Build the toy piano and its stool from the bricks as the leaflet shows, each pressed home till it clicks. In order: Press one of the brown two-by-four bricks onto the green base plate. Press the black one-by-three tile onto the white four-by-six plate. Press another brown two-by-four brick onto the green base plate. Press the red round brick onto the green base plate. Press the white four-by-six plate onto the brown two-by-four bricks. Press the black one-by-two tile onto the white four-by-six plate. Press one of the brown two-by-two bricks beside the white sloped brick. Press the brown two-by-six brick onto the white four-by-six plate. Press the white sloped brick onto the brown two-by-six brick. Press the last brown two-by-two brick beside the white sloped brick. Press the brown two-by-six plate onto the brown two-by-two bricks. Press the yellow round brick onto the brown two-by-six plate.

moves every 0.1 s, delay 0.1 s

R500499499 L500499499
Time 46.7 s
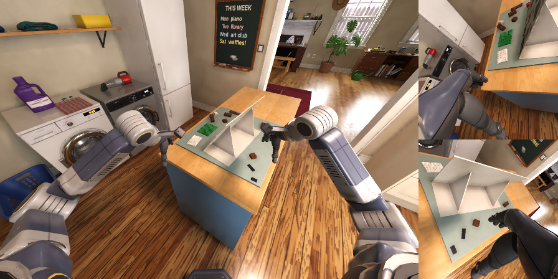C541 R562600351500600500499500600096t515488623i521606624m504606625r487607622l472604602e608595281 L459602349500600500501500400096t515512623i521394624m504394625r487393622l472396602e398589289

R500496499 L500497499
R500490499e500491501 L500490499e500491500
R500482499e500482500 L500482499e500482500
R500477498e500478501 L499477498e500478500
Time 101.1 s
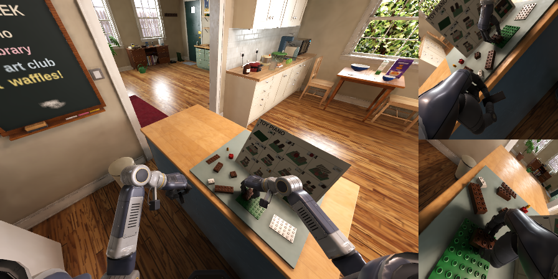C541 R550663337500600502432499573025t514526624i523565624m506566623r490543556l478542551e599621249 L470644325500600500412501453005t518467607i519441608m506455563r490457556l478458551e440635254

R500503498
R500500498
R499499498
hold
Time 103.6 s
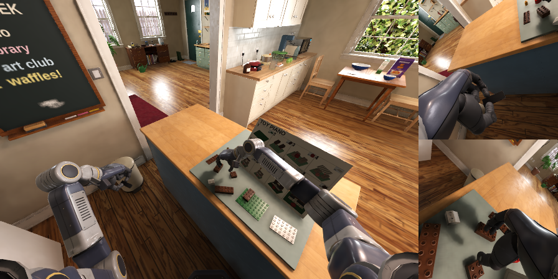C541 R519653373500600499417501556045t515517624i523576625m506577625r490540565l479540559e585603296 L409633332500600500472500404004t518467607i519441608m506455563r490457556l478458551e430631259

R485499520501497500500l500499501 Lt500497498i500506497
R493499510 Lt500499499i500504498m500501501r500500501
R499500502 Lm500501502r500501502l500501501
Lm500501503l501501502
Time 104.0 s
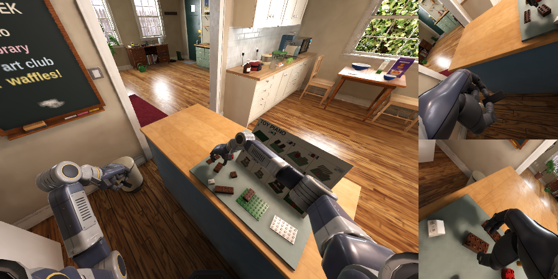C541 R515653378501600499415501553045t515517624i523576625m506577625r490540566l478539560e579600301 L410633332500600500472500404004t518468607i518441608m506455564r490457557l478458552e430631259

Lr500501502
hold
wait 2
L500499499
hold
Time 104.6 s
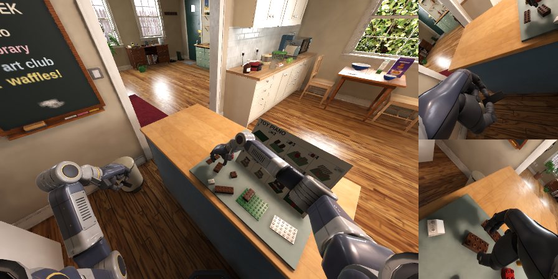C541 R515653378500600500415501553045t515517624i523576625m506577625r490540566l478539560e579600301 L410633332500600500472500404004t518468607i518441608m506456566r490458559l479459553e430631259

hold
R500507499
R500515500501501501500
R500517500
R500515499500500500500
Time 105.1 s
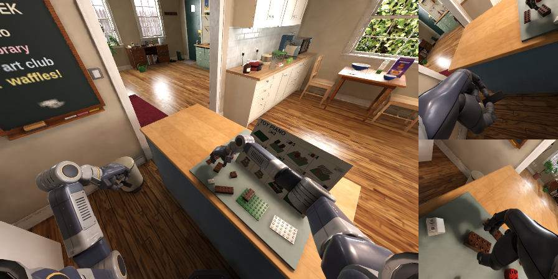C541 R515658379500600500416500554045t515517624i523576625m506577625r490540566l478539560e577602300 L410633332500600500472500404004t518468607i518441608m506456566r490458559l479459553e430631259

R500513498
R501513498
hold
R500501499
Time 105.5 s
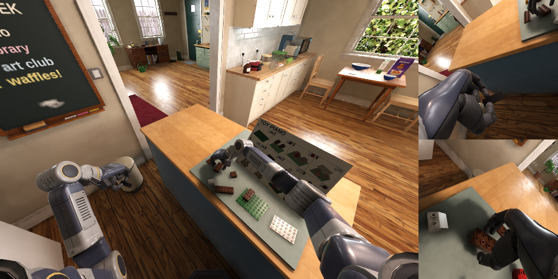C541 R515664379500600500416500554045t515517624i523576625m506577625r490540566l478539560e576604299 L410633332500600500472500404004t518468607i518441608m506456566r490458559l479459553e430631259

R500499499
Rt500505500i500496500m500496500
hold
Ri500496500m500496500
Rt500503500i500496500m500496500
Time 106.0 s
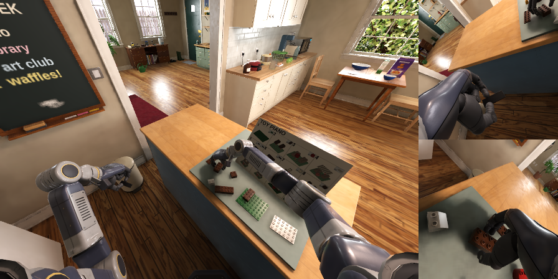C541 R515664379500600500416500554038t515520624i523573625m506573625r490540566l478539560e575604299 L410633332500600500472500404004t518468607i518441608m506456566r490458559l479459553e430631259

Rt500503500i500496500m500496500
Rt500503500i500496500m500496500
Rt500503500i500496500m500496500
Rt500503500i500496500m500496500
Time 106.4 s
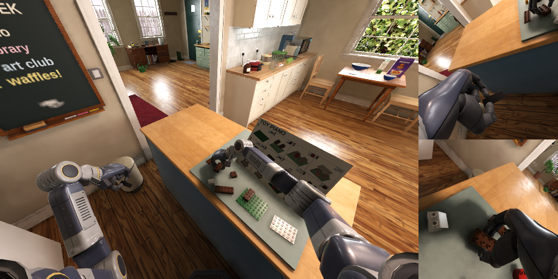C541 R515664379500600500416500554031t515523624i523569625m506569625r490540566l478539560e575604299 L410633332500600500472500404004t518468607i518441608m506456566r490458559l479459553e430631259

Rt500499500i501500500m500501500
Rt501515496i499494498m500494497r500500499l500500499
Rt503531489i498486495m499487494r500500497l501500497
Rt505541482i497480493m499480492
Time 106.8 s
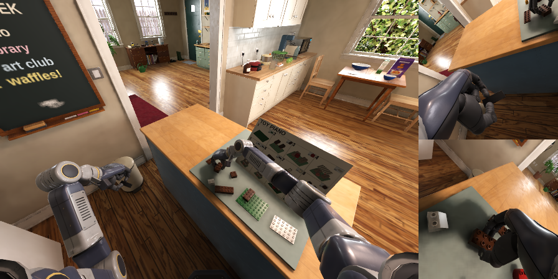C541 R515664379500600500416500554027t515526624i523567625m506567624r490540565l478539559e575604299 L410633332500600500472500404004t518468607i518441608m506456566r490458559l479459553e430631259

R501493499t505539483m499481492r500500497l501501497 Lt499498498m500500501l500500501
R500483499t505539483i498479493m499480492r500500497l501501497
R500474499e507489505
R500470499r500500497l500500498
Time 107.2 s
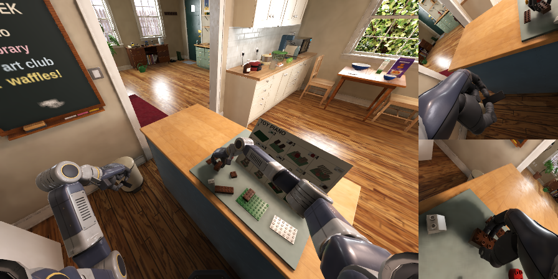C541 R515657379500600500416500554025t515526624i523566625m506566625r490540561l479540555e578601300 L410633332500600500472500404004t517468607i518441608m506456567r490458559l478459554e430631259

R501476499r500501497l500500498
R501489498
Rr500501497l500501498
R500499499
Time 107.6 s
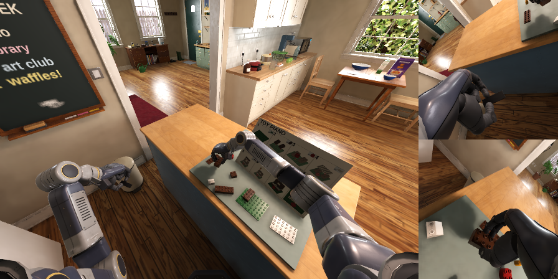C541 R515651379500600500416500554025t515526624i524566625m505566625r490541558l479540553e579599301 L410633332500600500472500404004t517468607i518441608m506456567r490458559l478459554e430631259

hold
Rt505540482m500481492r500501499l500501499
R502500497
R510500488500501500500
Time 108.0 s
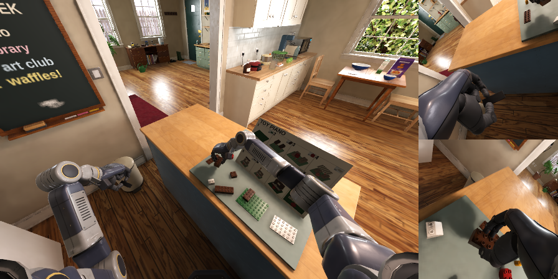C541 R515651378500600500416500554025t515526624i524566625m506567625r490542557l478541551e579599301 L410633332500600500472500404004t517468607i518441608m506456567r490458559l478459554e430631259

R519500476500503500500r499501499
R528499467500504500500
R532500461500505500500e532515464
R534500460500505500500e530514460
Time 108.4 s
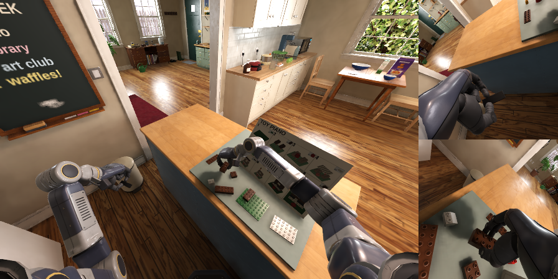C541 R526651366500600501419500559025t515526624i524566625m507567625r490542556l478542551e592606288 L410633332500600500472500404004t517468607i518441608m506456567r490458559l478459554e430631259

R534500460500505500500e525515458
R533501460499505500500
R533501460499505500500
R533500460499504500500
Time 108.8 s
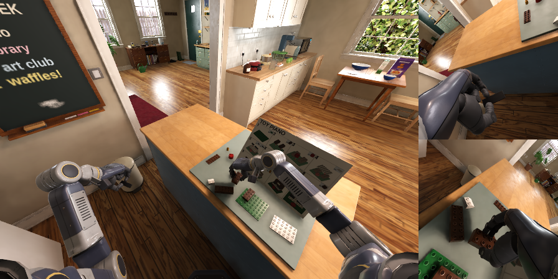C541 R539651351499600501423499564025t515526624i524566625m507567625r489542556l478542551e600612273 L410633332500600500472500404004t517468607i518441608m506456567r490458559l478459554e429631259

R534501459499504499500e508510451
R534501459499505499500e505507450
R533501461499505500500e501506451
R528506466499504500500e497504458
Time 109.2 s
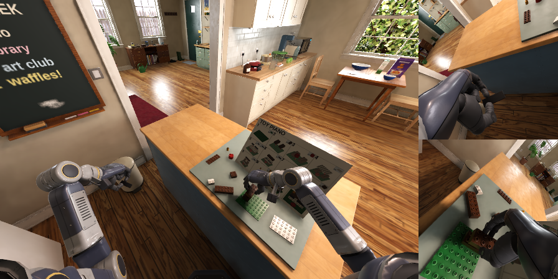C541 R553652333500600501429499570025t515526624i524566625m507567625r489542556l478542551e603617250 L409633333500600500472500404004t517468607i518441608m506456567r490458559l478459554e429631259

R521511474
R512517485499501499500
R504519494
R501513498499500500500
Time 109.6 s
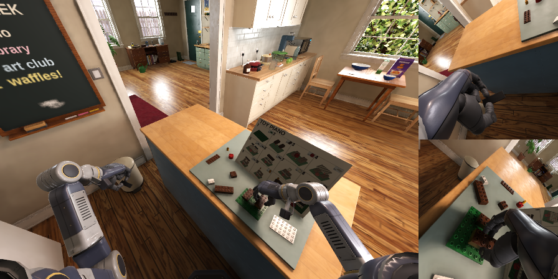C541 R561658324500600501431500573025t515526624i524566625m507567625r489542556l478542551e599620234 L410633333500600500472500404004t517468607i518441608m506456567r490458559l478459554e429631260

hold
hold
hold
R500500499500501500500
R499502499
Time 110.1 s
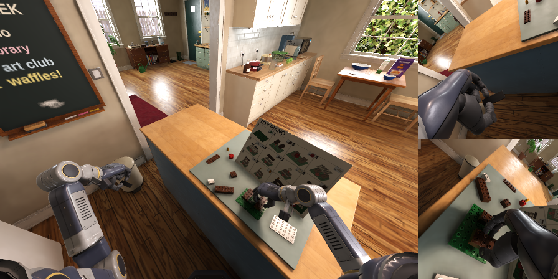C541 R561659324500600500431500573025t515526624i524566625m507567625r489542556l478542551e599620233 L409633333500600500472500404004t517468607i518441608m506456567r490458559l478459554e429631260

R499503499500501500500
R500503499
R501503499
R501502499
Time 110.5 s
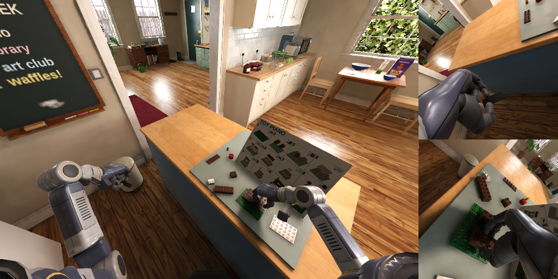C541 R561661324500600500432500573025t515526624i524566625m507567625r489542556l478542551e599620233 L410633333500600500472500404004t517468607i518441608m506456567r490458559l478459554e429631260

R500501499
hold
hold
R500504499
R500508499
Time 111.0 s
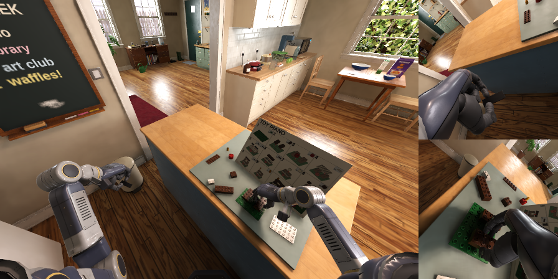C541 R561662324500600500432500574025t515526624i524566625m507566625r489542556l478542551e598620233 L410633333500600500472500404004t517468607i518441608m506456567r490458559l478459554e429631260

R500510499
R500512499
R500513499
R500514499
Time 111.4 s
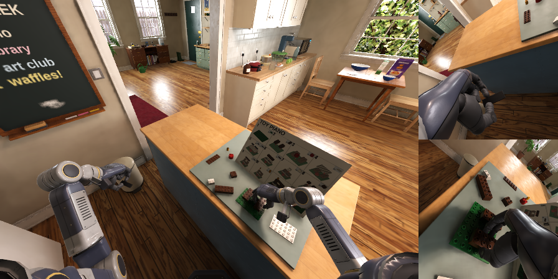C541 R561663325500600501432499574025t515526624i524565625m507566624r489542556l478542551e598621233 L410634333500600500472500404004t517468607i518441608m506456567r490458559l478459554e430631260

R500517499
R500519499
hold
R501518499
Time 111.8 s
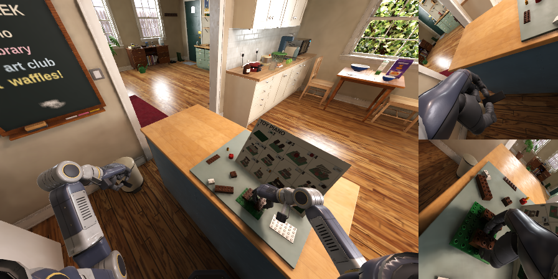C541 R561663326500600502433499574025t514525624i524565625m507565624r489542556l478542551e598621234 L410634333500600500472500404004t517468607i518441608m506456567r490458559l478459554e430631261

R501513499
R501508499
R501503499
R500499498
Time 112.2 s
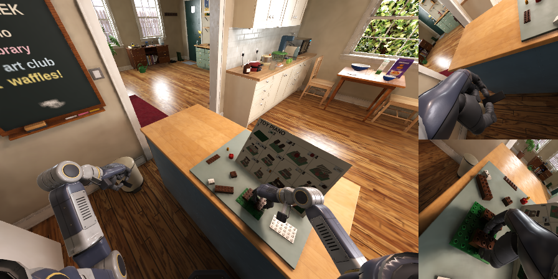C541 R561663325500600500432500573025t515525624i524565625m507566624r489542556l478542551e598621233 L410633333500600500472500404004t517468607i518441608m506456567r490458559l478459554e429631260

R500499498
hold
hold
hold
